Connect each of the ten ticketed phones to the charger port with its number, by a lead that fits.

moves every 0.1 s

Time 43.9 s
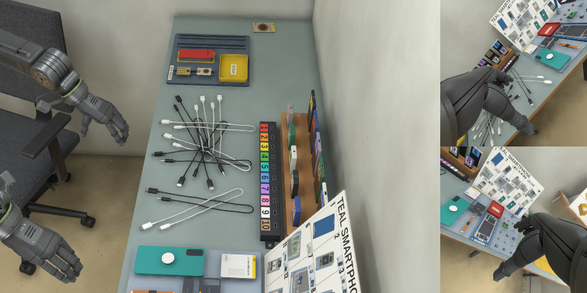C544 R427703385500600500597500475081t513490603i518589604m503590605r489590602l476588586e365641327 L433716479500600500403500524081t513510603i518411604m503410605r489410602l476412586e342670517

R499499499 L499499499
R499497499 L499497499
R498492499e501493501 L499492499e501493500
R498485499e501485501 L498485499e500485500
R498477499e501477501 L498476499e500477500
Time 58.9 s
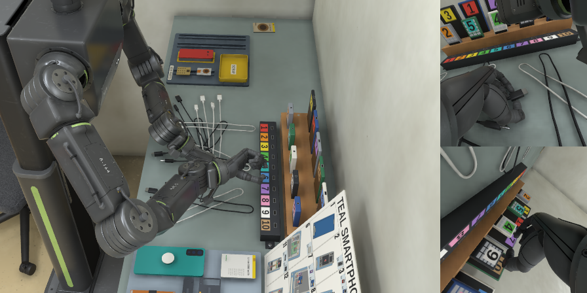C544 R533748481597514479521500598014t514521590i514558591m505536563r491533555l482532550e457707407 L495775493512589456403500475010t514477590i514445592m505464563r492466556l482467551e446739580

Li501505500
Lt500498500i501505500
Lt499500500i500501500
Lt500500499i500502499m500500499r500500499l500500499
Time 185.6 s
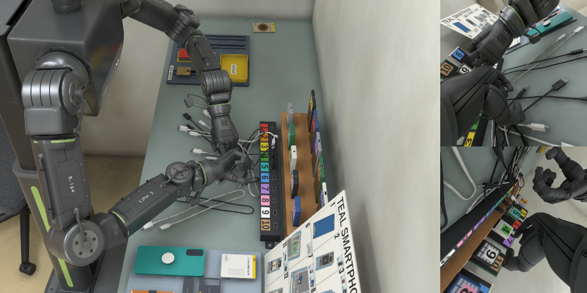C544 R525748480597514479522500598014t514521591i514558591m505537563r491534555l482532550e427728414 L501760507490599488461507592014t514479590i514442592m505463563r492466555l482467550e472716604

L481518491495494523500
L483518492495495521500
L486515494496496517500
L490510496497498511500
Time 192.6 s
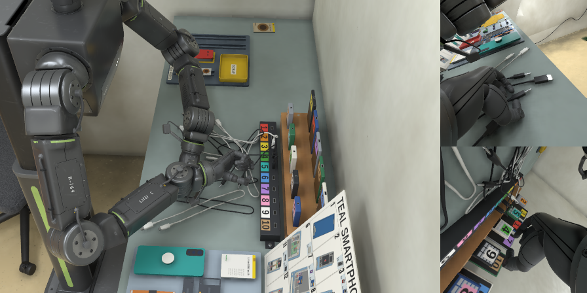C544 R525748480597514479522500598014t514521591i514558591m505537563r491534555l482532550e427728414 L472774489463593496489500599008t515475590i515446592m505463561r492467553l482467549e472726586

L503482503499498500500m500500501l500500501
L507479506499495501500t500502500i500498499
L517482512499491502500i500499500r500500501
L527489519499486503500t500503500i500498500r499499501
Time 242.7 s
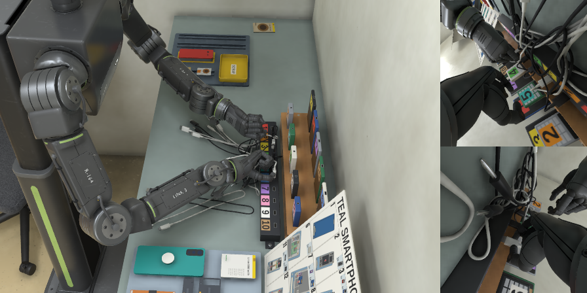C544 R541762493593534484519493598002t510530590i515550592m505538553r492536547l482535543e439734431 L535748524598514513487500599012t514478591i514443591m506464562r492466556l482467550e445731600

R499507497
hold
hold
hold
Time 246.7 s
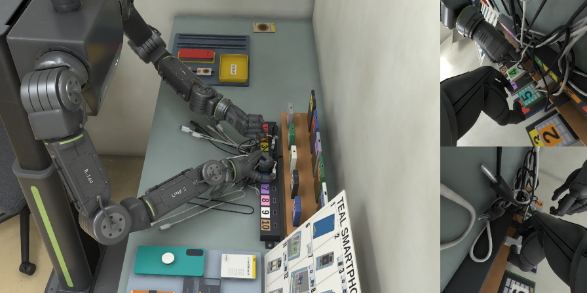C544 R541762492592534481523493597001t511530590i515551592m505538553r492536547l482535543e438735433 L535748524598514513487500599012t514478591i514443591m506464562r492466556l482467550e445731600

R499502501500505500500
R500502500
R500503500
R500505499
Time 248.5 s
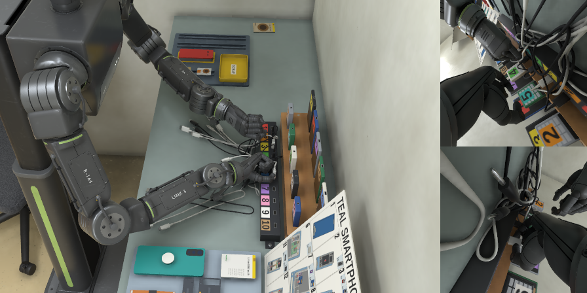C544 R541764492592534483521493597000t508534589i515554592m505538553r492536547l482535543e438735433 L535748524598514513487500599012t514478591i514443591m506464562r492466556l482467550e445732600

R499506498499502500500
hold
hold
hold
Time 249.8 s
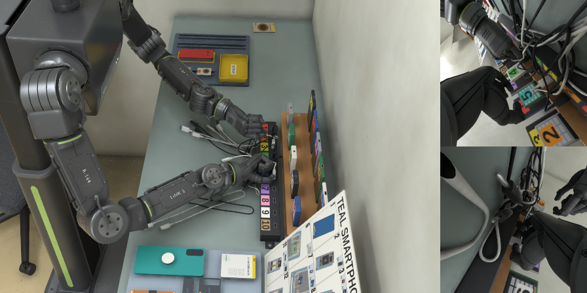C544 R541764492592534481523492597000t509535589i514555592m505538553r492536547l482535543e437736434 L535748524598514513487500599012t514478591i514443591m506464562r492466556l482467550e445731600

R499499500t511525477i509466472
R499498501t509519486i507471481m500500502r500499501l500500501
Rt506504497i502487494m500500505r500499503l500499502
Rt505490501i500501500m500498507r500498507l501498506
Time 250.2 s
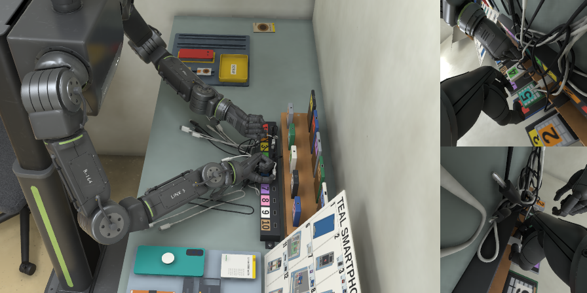C544 R541764492592534481523493597000t510533590i515553592m505538554r492535548l482535544e437736434 L536748524598514513487500599012t514478591i514443591m506464562r492466556l482467550e445732600

Rt505488501i500504500m500499507l500499504
Rt504489501i500505500m500500505
Rt501494501i499505500r500500502l500500501
Rt500499500r500500502l500500501
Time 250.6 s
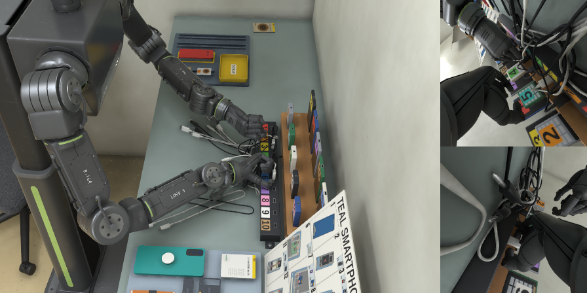C544 R541764492592534480523493597012t515521591i515556592m505537561r492534554l482533548e437736434 L536748524598514512487500599012t514478591i514443591m506464562r492466556l482467550e445731600

R500499501500499500500t499501500m500500501l501499502
R500494502498495500500l500500501
R501490503496490500500l500500501
R502486503495486500500l500500501
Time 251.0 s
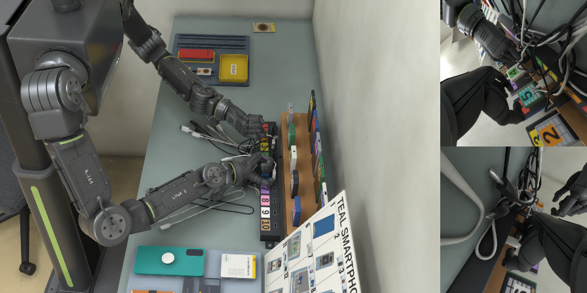C544 R541763492593534484519495598013t514522591i514556591m505537562r492534556l482533549e439734430 L535748524598514513487500599012t514478591i514443591m506464562r492466556l482467550e445731600

R502486502495485501500
R502489501496489501500
hold
hold
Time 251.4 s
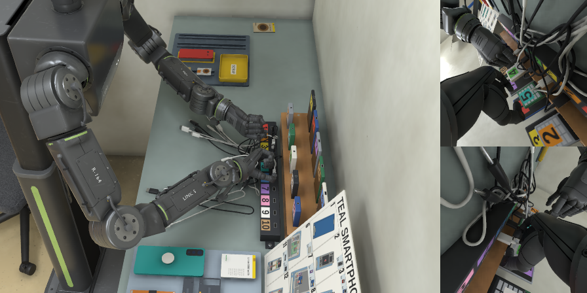C544 R542759493594534495506500600014t514522591i514558592m505537562r492534556l482533550e448726422 L536748524598514513487500599012t514478591i514443591m506464562r492466556l482467550e445731600

R499499500500499500500
hold
hold
Ri500499500
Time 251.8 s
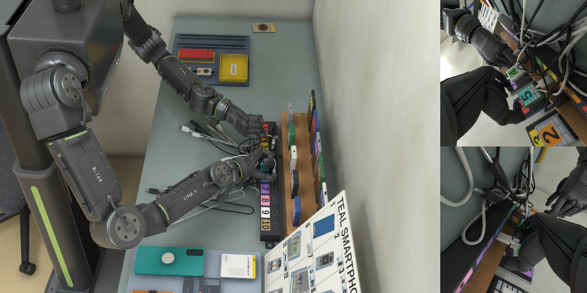C544 R542759493594534496505500600014t514522591i514559592m505537562r492534556l482533550e448726421 L536748524598514513487500599012t514478591i514443591m506464562r492466556l482467550e445731600

hold
hold
hold
hold
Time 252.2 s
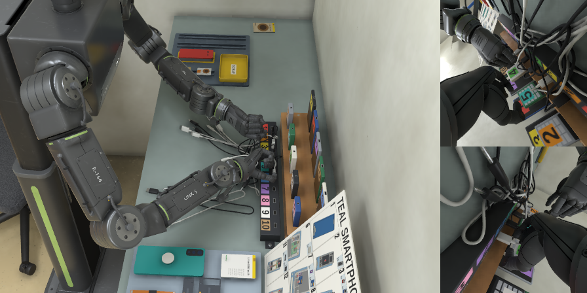C544 R542759493594534496505500600013t514522591i514558592m505537562r492534556l482533550e448726421 L536748524598514513487500599012t514478591i514443591m506464562r492466556l482467550e445731600

Ri500499501
hold
Ri500499500
hold
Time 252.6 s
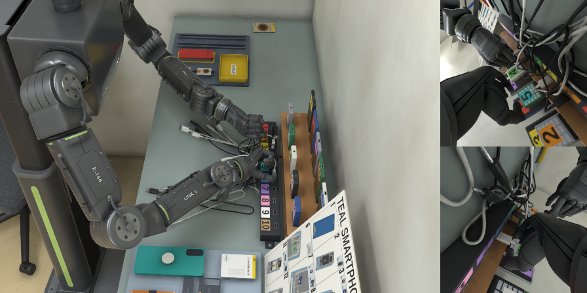C544 R542759493594534496505500600013t514522591i514557592m505537562r492534556l482533550e448726421 L536748524598514513487500599012t514478591i514443591m506464562r492466556l482467550e445731600

hold
hold
hold
hold
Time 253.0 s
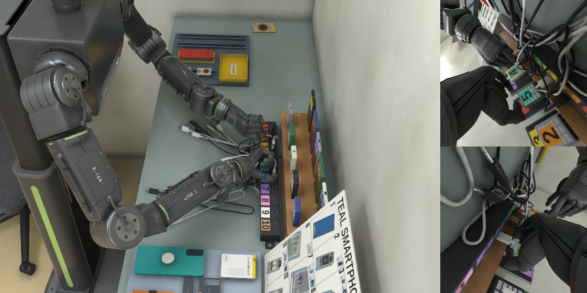C544 R542759493594534496505500600012t514522591i514557592m505537562r492534556l482533550e448726421 L536748524598514513487500599012t514478591i514443591m506464562r492466556l482467550e445731600

hold
hold
hold
hold
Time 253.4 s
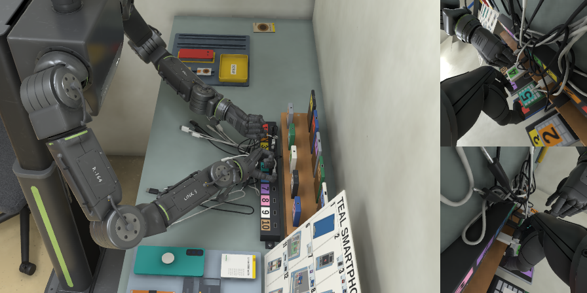C544 R542759493594534496505500600012t514522591i514557592m505537562r492534556l482533550e448726421 L536748524598514513487500599012t514478591i514443591m506464562r492466556l482467550e445731600

hold
hold
R499499501
R498498502t500502500i500497500
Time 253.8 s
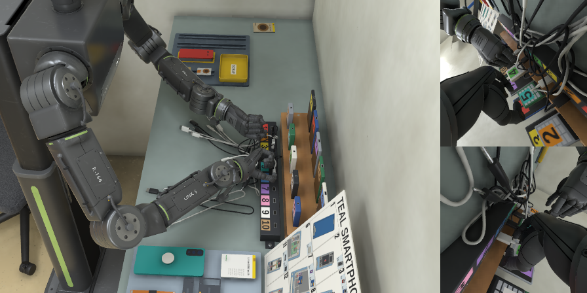C544 R542759493594534496505500600012t514522591i514557592m505537562r492534556l482533550e448726421 L536748524598514513487500599012t514478591i514443591m506464562r492466556l482467550e445731600

Rt500505500i501495500
Ri501495500
Ri501495500
Ri500495500
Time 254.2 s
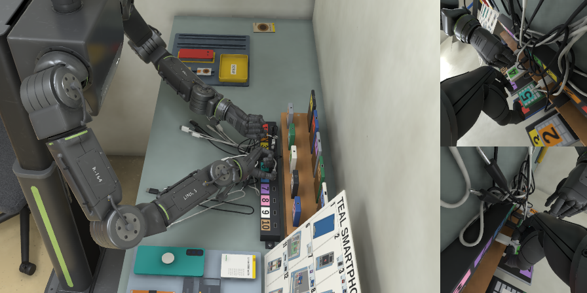C544 R541759493594534496505500600006t514526591i515552592m505537562r492534556l482533550e448726421 L536748524598514513487500599012t514478591i514443591m506464562r492466556l482467550e445731600

Rt500502500i500495500
Ri500495500
Rt500503500i501495500
Rt500504499i501495499
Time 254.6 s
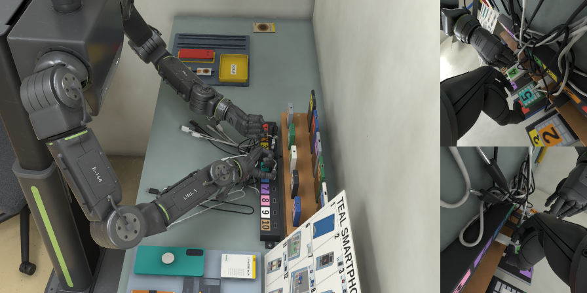C544 R541759493594534496505500600001t515528591i515546592m505537562r492534556l482533550e448726421 L536748524598514513487500599012t514478591i514443591m506464562r492466556l482467550e445731600

Rt500505497i501494497r500500499
Rt502516490i503485489m500500498r500500498l500500498
R499501499t504523483i505479481m500500497r500500497l501500498
R499503498t504522484i505480482
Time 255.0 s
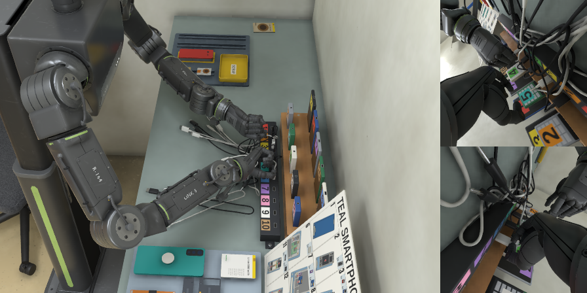C544 R541759493594534496505500600000t515531590i516543591m506537560r492534554l482533549e448726421 L536748524598514513487500599012t514478591i514443591m506464562r492466556l482467550e445731600

R499504498t503520487i504481485m500500497r500500498l501501498
R499506498t504522484i505479482r500500498l501500498
R499507497t505524481i506477478m500500497r500500498
R499508497t506527478i507476475r500500498l500500498
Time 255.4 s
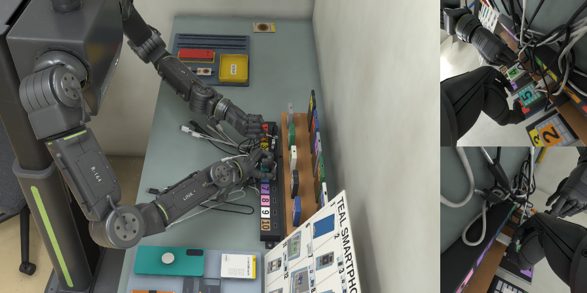C544 R541759493594534496505500600000t514532590i516543592m506537557r492534551l483533547e448726422 L535748524598514513487500599012t514478591i514443591m506464562r492466556l482467550e445731600

R499509497m500500497r500500498l500500498
R499510497i507475475r500500498
R499510497m500500498r500500498l500500498
Ri507474474m500500498
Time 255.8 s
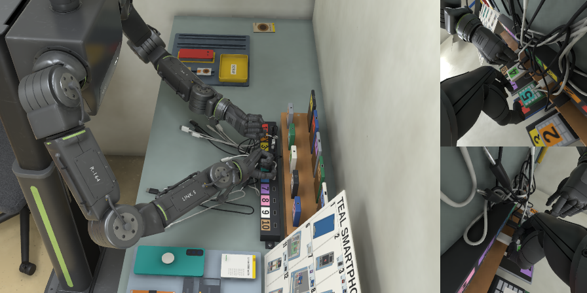C544 R541760493594533496504499600000t514534590i516545592m506537554r492533549l482533544e448726422 L535748524598514513487500599012t514478591i514443591m506464562r492466556l482467550e445731600

hold
Rm500501498r499501499l500501499
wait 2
R499507498
R499503499r500501499l500501500
R499500500499500501500
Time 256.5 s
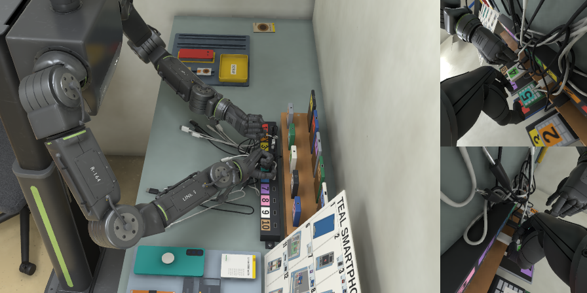C544 R541760493594534496505499600000t514534590i516545592m506538552r491534548l482534543e448726422 L535748524598514513487500599012t514478591i514443591m506464562r492466556l482467550e445732600

R499497501
hold
Rt506524479i507474475r500501500
Rt504518486i505481484m500499502r500500501l500500501
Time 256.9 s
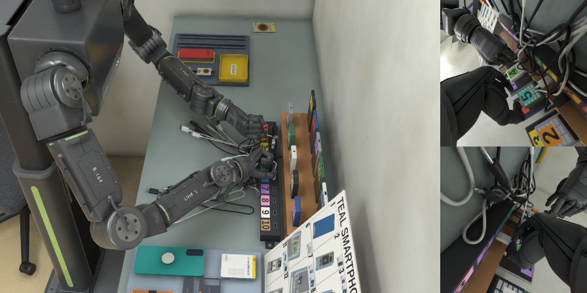C544 R541759493594534496505500600000t514534590i516545592m506538552r492536547l482535543e448725421 L536748524598514512487500599012t514478591i514443591m506464562r492466556l482467550e445732600

Rt501502496i501497495m500498506r500499505l501498503
Rt500490501i499511499m500500507l501498506
R499498500t500487502i498514500m499500508
Rt499486503i498514501r500500502
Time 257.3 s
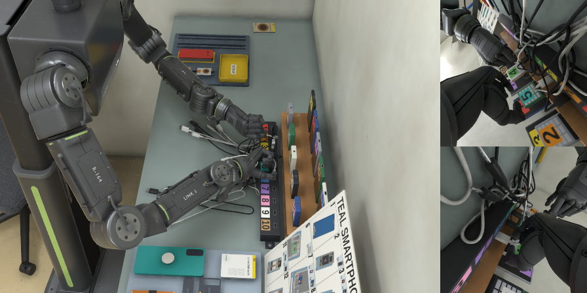C544 R541759493594534496504500600005t514527590i515552590m506537559r492534552l482533548e448725421 L536748524598514513487500599012t514478591i514443591m506464562r492466556l482467550e445731600

R499499500t500493500i499510501r500500502
Rt500499499i499507500m500500501l500500501
R498499500r500500502l500500501
R493497501i499502501
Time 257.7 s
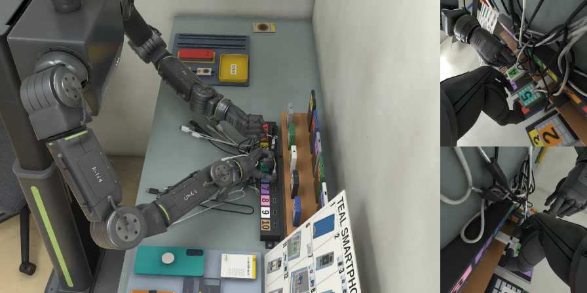C544 R541759493594534496504500600016t514521591i514562591m505537562r492534554l482533550e448725421 L536748524598514513487500599012t514478591i514443591m506464562r492466556l482467550e445731600

R487495501i500500501
R479492502i500499501
R475490502i500498500
R479492501
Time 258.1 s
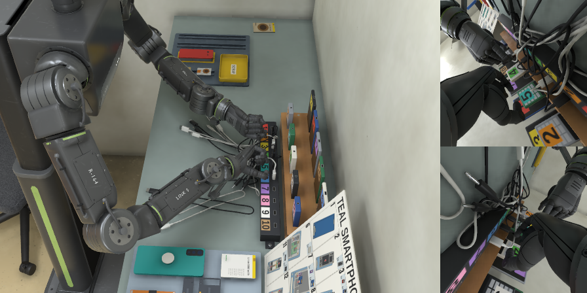C544 R535756493594534496504500600015t514521591i514560592m505537562r492534555l482533550e445725418 L536748524598514513487500599012t514478591i514443591m506464562r492466556l482467550e445731600

Ri500498500
Ri500498500
Ri500498500
R499500500
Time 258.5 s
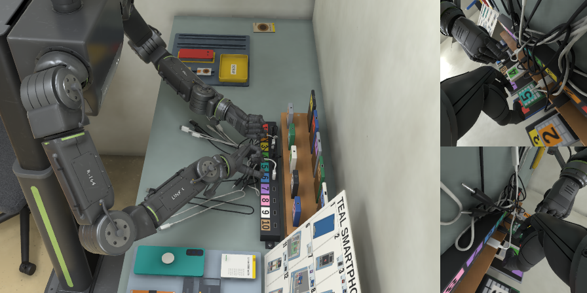C544 R533756493594534496504500600014t514522591i514558592m505537562r492534555l482533550e443725417 L536748524598514513487500599012t514478591i514443591m506464562r492466556l482467550e445731600

hold
hold
R495497500500500501500t500502500i500498500 L494499502500501504500
R490495500t500505499i501494498m500500499 L490498504501502510500
R485493501500500502500t500501500i500498500m501500500 L484498507502503516500
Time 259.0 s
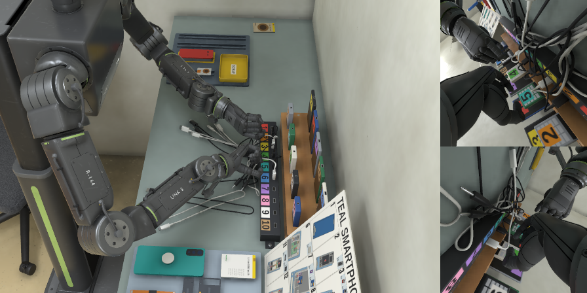C544 R532755493594535496505500600009t514524590i515555591m505537562r492534555l482533550e443725417 L534748524597520511488499599012t514478591i514443591m506464562r492466556l482467550e446730602

R481492502500500503500t500503500i500495500m500500501 L480498508503504520500
R477490503500500503500i500497501m500500501 L478499509503504523500
R474490504500500504500t500503500i500495500 L477500509503504524500i500499500
R470490506500500505500t500503500i500496500 L477500510503504524500
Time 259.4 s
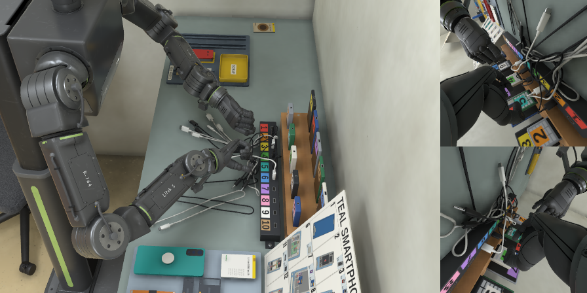C544 R524752494592539496505501600005t514526590i515551592m505536563r492534555l482533550e440724414 L527748527590543508494494600013t514478591i514442591m506464562r492466556l482467550e454720612

R467491508501499506500t500503500i500495500 L478500510503505524500
R465493511501499506500i500495500 L478501509503505525500
R465495513500499506500t500503500i501495500 L478502509502505525500t500501500
R465498515500499506500t500503500i501495499 L478503509502504525500
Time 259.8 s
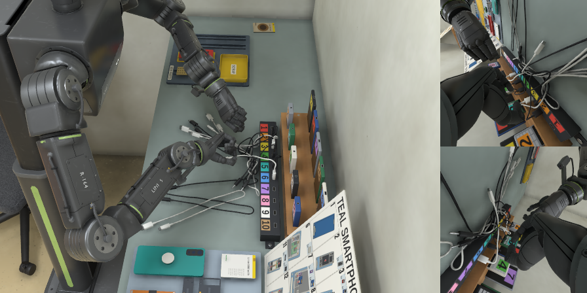C544 R513750498589545497504500600000t514529591i516545592m505536563r492534555l482533550e437723412 L519750530576565505501490600013t514479591i514442592m506464562r492466556l482467550e460710618

R466500517500498506500t500504500 L478504509503504524500
R467503519500498506500t500504500 L479504509503505524500
R468504520500498506500t500504500 L479505509503505524500
R468506521500498506500t500505500i500499500 L480506508502505525500
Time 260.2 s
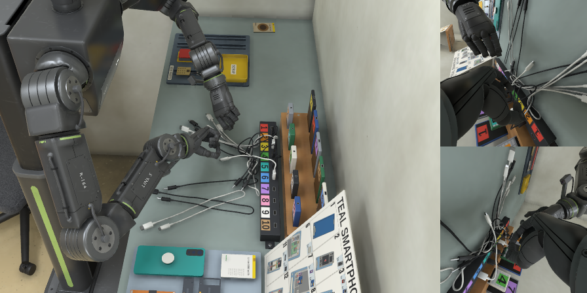C544 R502751504586551498502501600000t514533591i516543592m505536563r492534555l482533550e435726414 L512752533556583504509488599014t514479591i514442592m506464562r492466556l482467550e464703621

R469505521500498506500t501504497i501495497m500500499 L480507508502504525500
R469506521500498506500t501502498i501496498m500500497r500500498l500500498 L479508508503504525500
R469505521500498506500t501502498 L479508508503504524500
R468505521500498507500i500497499m500500497r500500498 L479509508503504524500
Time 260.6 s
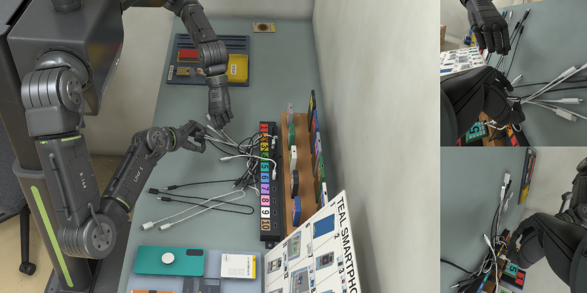C544 R494753510583556500500501600000t515533590i517542591m505537560r492534553l482533549e432729418 L505755535534594505516489598014t514479591i514442592m506464562r492466556l482467550e466699622

R469505520500497507500m500500497r500500498l500500498 L480510508502504524500
R471505519501498506500 L479512508502505524500
R474505517501498505500t500502499i500498499l500501498 L479513508503505524500
R478504515500499504500i500498498 L479514508503505524500
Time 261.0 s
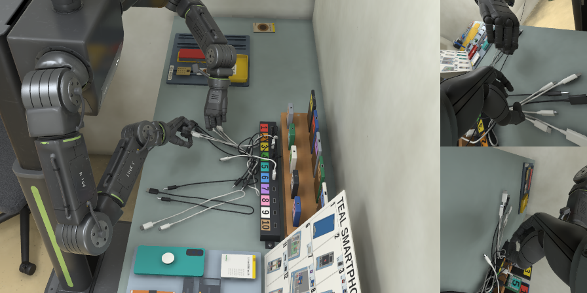C544 R484755516579562502497500600000t514533591i516542592m505537558r492534552l482533547e429732422 L498759538508599506524492597014t514479591i514442592m506464562r492466556l482467550e468698621

R481503512500498504500r500501499 L480515507503504524500
R487502508 L480516507503504524500
L480516507503504524500
L482515507502504521500e507508489
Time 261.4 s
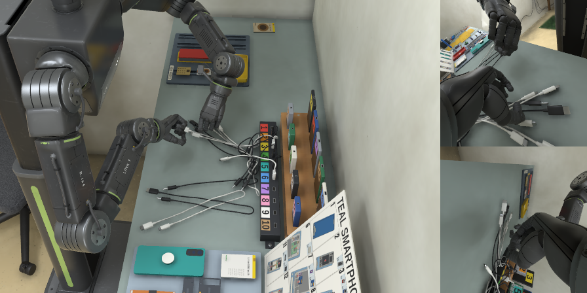C544 R479756520576564503496500600000t514533590i516542591m505537557r492535551l482534546e427734424 L491764541482598509530496595014t514479591i514442592m506464562r492466556l482467550e470701618

L485512505502503517500
L490508503501502511500
Ri501499499
hold
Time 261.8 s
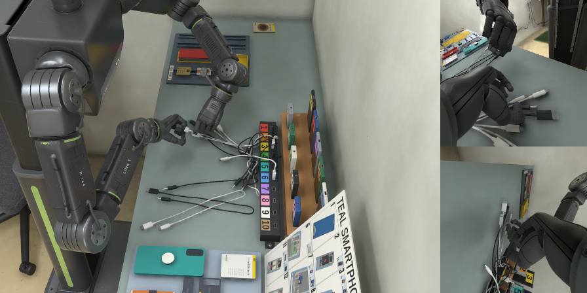C544 R479756520576564503496500600000t514533590i516543591m505537557r492535551l482534546e427734424 L486767543466594511533501594014t514479591i514442592m506464562r492466556l482467550e471703616

hold
hold
R496501500500499500500 L492499503500502497500t500499500
R492502501500497500500 L485499506499504495500t500498500i500502500
R487504503500496500500 L477499509498506493500t500497499i500503499r500500499
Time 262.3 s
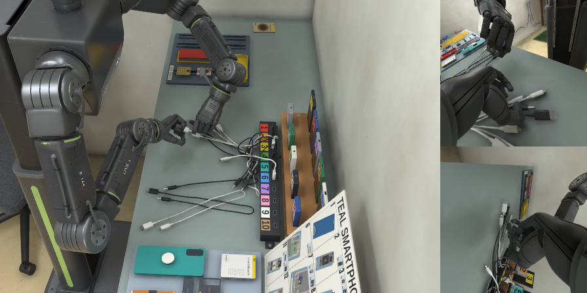C544 R478757520576565504495500600000t514533590i517543591m505537557r492535551l482534546e427734424 L485767543469594512535500594013t514478591i514442591m506464562r492466556l482467550e470703617

R484504504500494501500 L473501510497506492500t500499500i500502500r499500500
R482506505500493501500 L476506509497505493500t500498499i500502499r500500499
R480506505500492501500 L483512506498504495500t501500500i500500501r500499500
R477508506500491501500i500498499 L491515503t500499499i500502499
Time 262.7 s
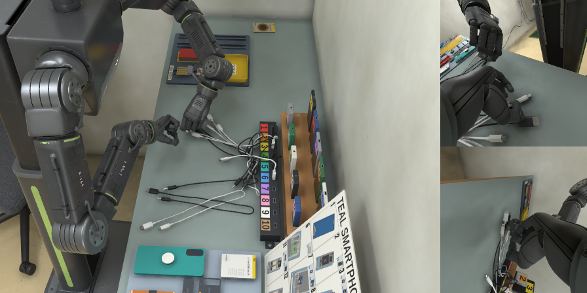C544 R473758522575565509487500599000t514533590i517543591m505537557r492535551l482534546e426733423 L478769546477597511540500592009t514476590i515445591m506464562r492466555l482467550e465701621

R475508507500490501500 L496514501t500501501i500500501r500500501
R475508507500490502500 L498511500
R476507506500490501500 L499508500t500498501i500502501
R479507505500492501500 L499505500500500499500t500495500i500505500
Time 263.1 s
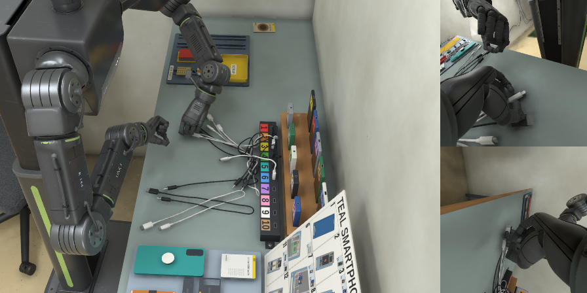C544 R466761524573566516478500598000t514533590i517543591m505537557r492535551l482534546e426733422 L477773547478597511541500591010t514477591i514445592m506464562r492466556l482467550e465703621

R482506504500493501500 Li501505500
R488504503 Li501505500
L499500499t500498500i501505500
Li500505500
